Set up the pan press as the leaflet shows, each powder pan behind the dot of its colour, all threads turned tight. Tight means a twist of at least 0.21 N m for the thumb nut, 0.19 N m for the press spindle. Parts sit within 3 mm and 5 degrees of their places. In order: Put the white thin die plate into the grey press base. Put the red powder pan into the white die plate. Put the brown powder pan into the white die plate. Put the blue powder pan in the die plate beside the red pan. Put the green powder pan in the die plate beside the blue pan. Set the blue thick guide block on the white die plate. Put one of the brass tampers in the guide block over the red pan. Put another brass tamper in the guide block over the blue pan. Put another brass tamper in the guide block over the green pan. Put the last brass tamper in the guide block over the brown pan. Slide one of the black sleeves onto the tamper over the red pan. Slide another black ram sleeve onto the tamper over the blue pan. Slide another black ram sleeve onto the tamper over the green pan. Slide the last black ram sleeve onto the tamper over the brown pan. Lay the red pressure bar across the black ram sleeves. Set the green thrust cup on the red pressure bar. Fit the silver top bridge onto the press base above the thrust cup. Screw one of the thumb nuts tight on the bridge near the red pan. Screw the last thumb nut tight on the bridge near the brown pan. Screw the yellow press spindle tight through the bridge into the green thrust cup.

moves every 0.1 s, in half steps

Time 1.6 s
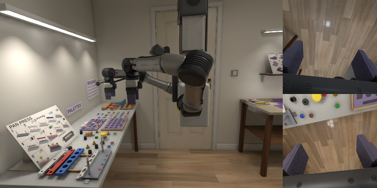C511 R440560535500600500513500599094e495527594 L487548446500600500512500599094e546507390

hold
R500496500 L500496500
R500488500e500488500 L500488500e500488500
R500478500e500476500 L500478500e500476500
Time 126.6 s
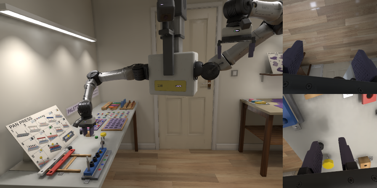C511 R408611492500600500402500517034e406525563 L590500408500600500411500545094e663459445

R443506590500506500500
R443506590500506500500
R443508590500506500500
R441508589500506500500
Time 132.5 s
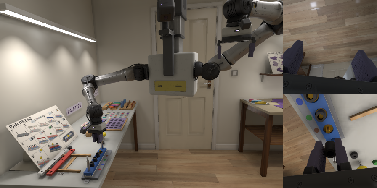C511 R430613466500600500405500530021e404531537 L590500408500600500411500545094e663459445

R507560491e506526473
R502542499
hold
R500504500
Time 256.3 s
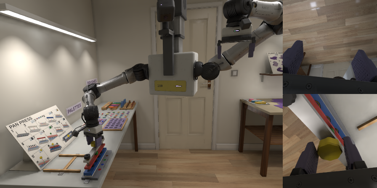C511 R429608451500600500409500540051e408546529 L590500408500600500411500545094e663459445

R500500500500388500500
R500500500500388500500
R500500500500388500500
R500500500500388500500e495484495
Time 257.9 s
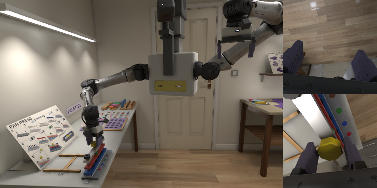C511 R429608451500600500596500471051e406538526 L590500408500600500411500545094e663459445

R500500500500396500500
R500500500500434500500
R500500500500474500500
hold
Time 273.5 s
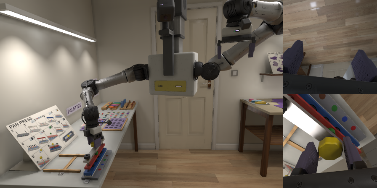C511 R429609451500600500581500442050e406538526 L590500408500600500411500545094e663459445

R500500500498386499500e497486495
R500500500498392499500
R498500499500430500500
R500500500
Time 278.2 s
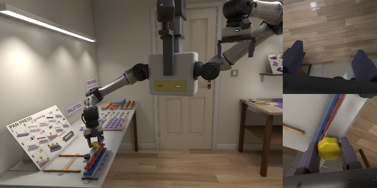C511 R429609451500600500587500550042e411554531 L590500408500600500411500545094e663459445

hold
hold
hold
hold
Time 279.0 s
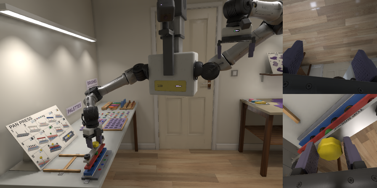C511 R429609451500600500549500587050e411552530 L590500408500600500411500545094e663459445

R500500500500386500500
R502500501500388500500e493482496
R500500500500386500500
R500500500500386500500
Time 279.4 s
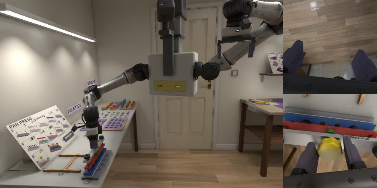C511 R429609451500600500469500595050e409549529 L590500408500600500411500545094e663459445

R500500500500386500500
R500500500500386500500
R500500500500386500500e495484496
R500500500500386500500
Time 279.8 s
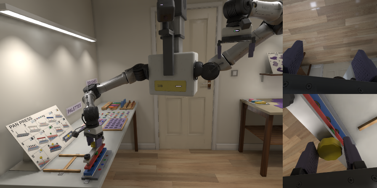C511 R429609451500600500414500551050e409547529 L590500408500600500411500545094e663459445

R500498500500388500500
R500500500500386500500
R500500500500386500500
R500500500500386500500e495484495
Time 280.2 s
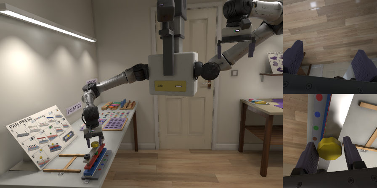C511 R429609451500600500408500461050e408545528 L590500408500600500411500545094e663459445

R500500500500412500500
R500498500500454500500
R500500500
hold
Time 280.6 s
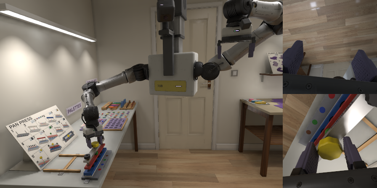C511 R429609451500600500424500435050e407543528 L590500408500600500411500545094e663459445

hold
R500500500500502500479
hold
R500500500500500500500
hold
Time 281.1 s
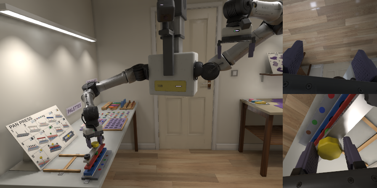C511 R429609451500600500424500435050e407543528 L590500408500600500411500545094e663459445

hold
hold
R500500500500524500500
R500500500500568500500
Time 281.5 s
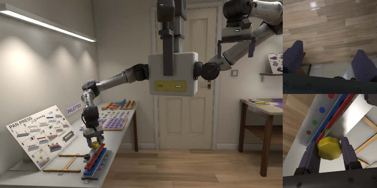C511 R429609451500600500423500436042e407543528 L590500408500600500411500545094e663459445

R500500500500602500500
R500500500500614500500
R500500500500614500500
R498500499500614500500e504510501
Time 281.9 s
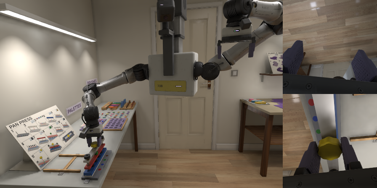C511 R429609451500600500400500503042e408546529 L590500408500600500411500545094e663459445

R498500499500614500500
R498500499500614500500
R498500499500614500500e503510503
R498500499500616500500
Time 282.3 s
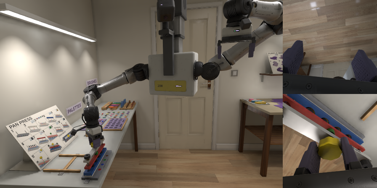C511 R430609451500600500443500582042e409548529 L591500408500600500411500545094e663459445

R498500499500616500500
R498500499501616498500
R500500500501618498500e503510503
R500500500500618500500
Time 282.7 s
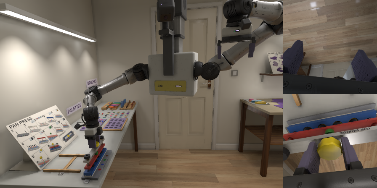C511 R429609451500600500521500598043e410551530 L590500408500600500411500545094e663459445

R500500500500618500500
R500500500500618500500
R501500498500594500500
R501500498500550500500
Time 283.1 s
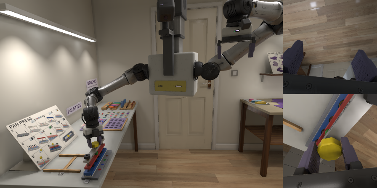C511 R429609451500600500583500556043e411554531 L590500408500600500411500545094e663459445

hold
R500500500500504500500
hold
hold
R500500500500502500524
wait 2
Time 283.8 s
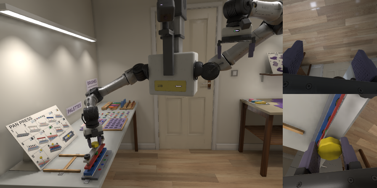C511 R429609451500600500586500551041e411554531 L590500408500600500411500545094e663459445

hold
hold
hold
hold
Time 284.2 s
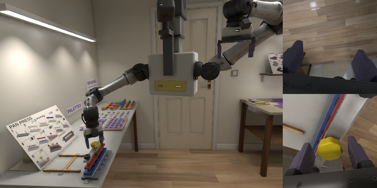C511 R429609451500600500587500550065e411554531 L590500408500600500411500545094e663459445

hold
R500490500
R500472500
R498448506500494500500e488472505
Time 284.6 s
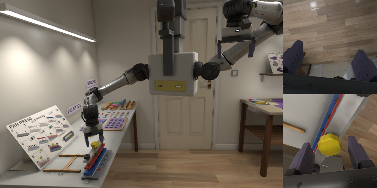C511 R429605451500600500587500550065e411553531 L590500408500600500411500545094e663459445

R499430516500482500500e484462514
R501424532500472500500e482458526
R506430545500468500500e483458539
R507440556500466500500
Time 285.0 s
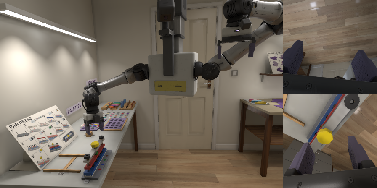C511 R430590459500600499575500566065e407545536 L590500408500600500411500545094e663459445

R505450562502466501500
R507454564502466501500
R507456569501468498500
R507462564501472498500
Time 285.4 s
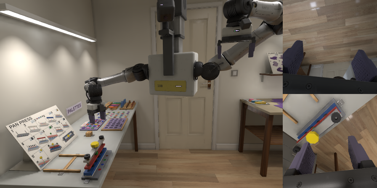C511 R431580473500600500557500582065e405536549 L590500408500600500411500545094e663459445

R504470553500480500500
R503480534500488500500
R502490515
hold
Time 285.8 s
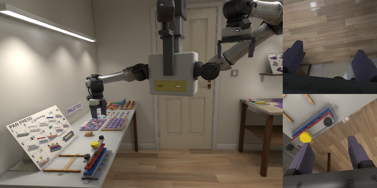C511 R432577479500600500550500587065e406531556 L590500408500600500411500545094e663459445

R501500498
hold
hold
hold
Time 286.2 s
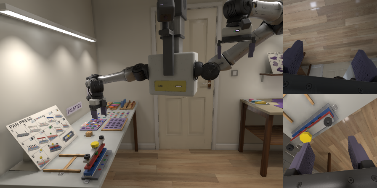C511 R432577479500600500550500586065e406531556 L590500408500600500411500545094e663459445

hold
hold
hold
hold
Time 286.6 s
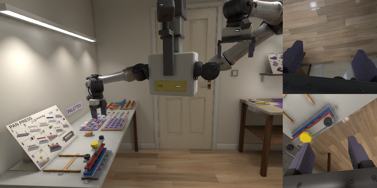C511 R432577479500600500550500586065e406531556 L590500408500600500411500545094e663459445

done
